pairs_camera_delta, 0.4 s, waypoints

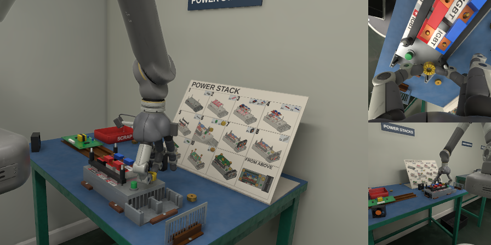R -86 142 768, -6 97 24, 27 -21 94, 23, tips 0 -25 158, 30 108 170, 0 21 159, -30 100 174. Base. Camera 391, 6 -97 -24

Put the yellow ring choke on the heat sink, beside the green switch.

position x=-1 y=+11 z=+3 rotation rx=+0.0 ry=+0.0 rz=-0.1 grip=-15 thumb thumb_x=+0 thumb_y=+3 thumb_z=-1 index index_x=+0 index_y=+3 index_z=-2 middle middle_x=+0 middle_y=-4 middle_z=-2 ring ring_x=+0 ring_y=+0 ring_z=+0 | base forward=+0 left=+0 turn_left=+0.0
